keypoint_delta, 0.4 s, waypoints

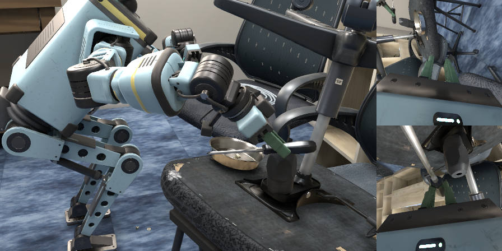R 195 417 747, 71 70 5, -7 0 100, 22. L 45 504 1364, 29 50 -82, -16 87 47, 26. Camera 1227, 1 44 90, 100 -1 0

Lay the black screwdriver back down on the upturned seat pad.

R564580465466514458470526413 L500500500
